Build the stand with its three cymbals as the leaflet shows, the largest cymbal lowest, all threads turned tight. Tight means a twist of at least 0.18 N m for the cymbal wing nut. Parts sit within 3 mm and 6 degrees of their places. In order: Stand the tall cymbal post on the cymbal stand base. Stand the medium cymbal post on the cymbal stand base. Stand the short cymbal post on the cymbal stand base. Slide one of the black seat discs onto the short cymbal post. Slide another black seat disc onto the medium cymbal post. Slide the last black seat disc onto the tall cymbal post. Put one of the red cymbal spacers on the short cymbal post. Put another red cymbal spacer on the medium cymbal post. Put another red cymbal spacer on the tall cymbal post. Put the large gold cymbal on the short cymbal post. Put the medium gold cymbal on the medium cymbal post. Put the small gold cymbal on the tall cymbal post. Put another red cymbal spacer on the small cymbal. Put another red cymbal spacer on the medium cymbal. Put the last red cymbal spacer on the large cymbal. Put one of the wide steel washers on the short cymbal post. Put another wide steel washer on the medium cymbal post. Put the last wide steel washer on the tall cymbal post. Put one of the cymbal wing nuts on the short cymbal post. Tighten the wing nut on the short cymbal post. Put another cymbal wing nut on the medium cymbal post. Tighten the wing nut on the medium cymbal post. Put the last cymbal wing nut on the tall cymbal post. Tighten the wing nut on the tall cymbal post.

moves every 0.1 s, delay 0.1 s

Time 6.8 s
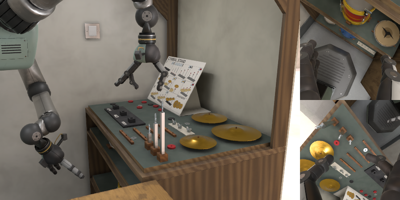C514 R498549496500600501402499520059t500460639i523602630m500536638r477602630e480455428 L416640515538583541579493440126t500576645i523426647m500426647r477426647e373570566

R504502491499491499500t500508503i500498502m500484493r500498502e498499496
R505502491500491500500t500499500i500501499m500499497r500501499
R505502491500490500500t500500494i500503497m500501496r500503497
R505503490500489500500t500500491m500502498
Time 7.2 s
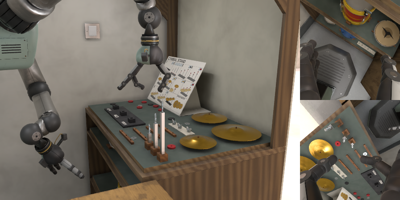C514 R501551492500600500400500506048t500464637i523600632m500530632r477600632e479456426 L416640516538583541579493440126t500576645i523426647m500426647r477426647e374570566

R506503489500489500500t500505492
R507503488500489500500t500503495m500496499
R507503488500488500500t500502498m500496500
R507503487500486499500t500503500m500495500
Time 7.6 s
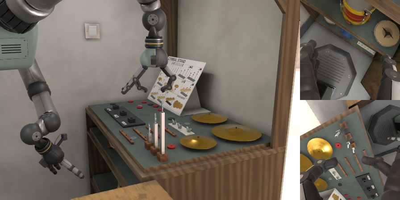C514 R504552487499600500401499489041t500468628i523599632m500527630r477599632e478458422 L416640515538583541579493440126t500576645i523426647m500426647r477426647e374570566

R508504486500485499500t500506500m500495500
R508504485500485500500t500507500m500495500
R508504485500485500500m500496500
R508504486500486500500e499510494
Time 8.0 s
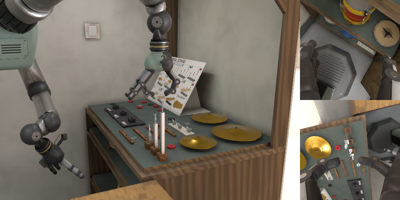C514 R509555481500600501406500467029t500474629i523599632m500521631r477599632e477461418 L416640515538583541579493440126t500576645i523426647m500426647r477426647e374570566

R504502492499491500500t500503500e500508495
R500500497t500503500
Rt500501500m500499500
R498499501t500502499i500502498m500494498r500502498
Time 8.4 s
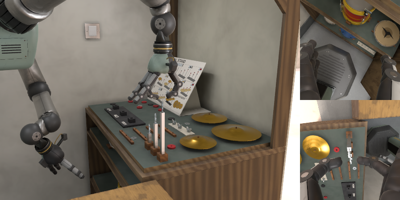C514 R510555479500600500409500459026t500477629i523599632m500520630r477599632e477463417 L416640516538583541579493440126t500576645i523426647m500426647r477426647e373570566

Rt500501500i500504497m500500501r500504497
Rt500501500i500503498m500501500r500503498
R498499500i500504496m500503501r500504496
R497498501t500501500i500502498r500502498
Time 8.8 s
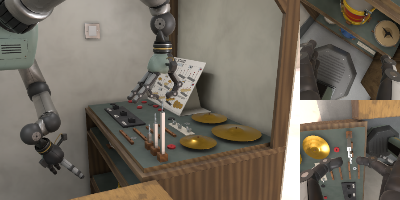C514 R510555479500600500409499459024t500477629i523601631m500519630r477601631e477463417 L416640515538583541579493440126t500576645i523426647m500426647r477426647e374570566

hold
Ri500504497r500504497
hold
R499499500i500502498r500502498
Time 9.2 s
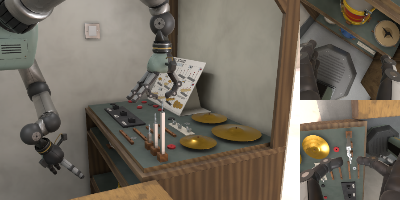C514 R510555479500600500409500459024t500478629i523602629m500520631r477602629e477463417 L416640515538583541579493440126t500576645i523426647m500426647r477426647e374570566

R499505500
R499516500
R499525500e505515499
R499528500500500499500e506519500
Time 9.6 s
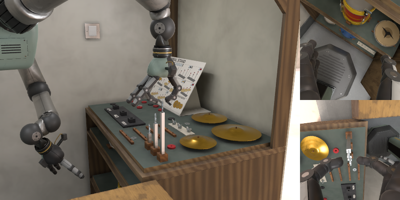C514 R510562479499600500409499459024t500478629i523603629m500520631r477603629e478466418 L416640516538583541579493440126t500576645i523426647m500426647r477426647e374570566

R499528500e505520499
R498526500e504518499
R498518500e503513500
hold
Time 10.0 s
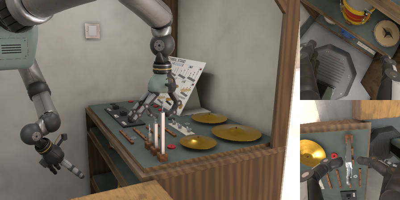C514 R510573479500600500409500459024t500478629i523603629m500520631r477603629e480473418 L416640515538583541579493440126t500576645i523426647m500426647r477426647e374570566

hold
R498499500
Rt500503500m500496500
Rt500505500m500495500
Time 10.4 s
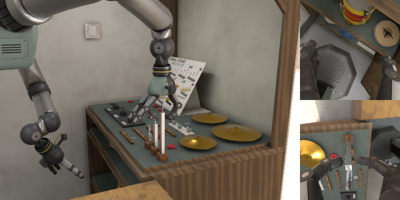C514 R510573479500600500409500459023t500479629i523603629m500519631r477603629e480474418 L416640516538583541579493440126t500576645i523426647m500426647r477426647e374570566

Rm500495500
Rt500504500m500495500
Rt500503500m500495500
Rt500503500m500495500
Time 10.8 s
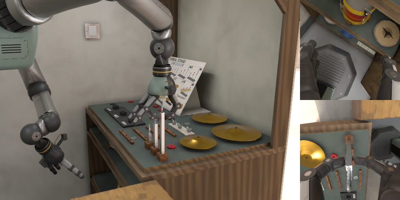C514 R510573479500600500409500459012t500483629i523603629m500513631r477603629e480474418 L416640515538583541579493440126t500576645i523426647m500426647r477426647e374570566

Rt500504500m500495500
Rt500500499m500499499
Rt500504496i500497503m500491494r500497503
Rt500509493i500494505m500484488r500494505
Rt500513491i500494505m500479485r500494505
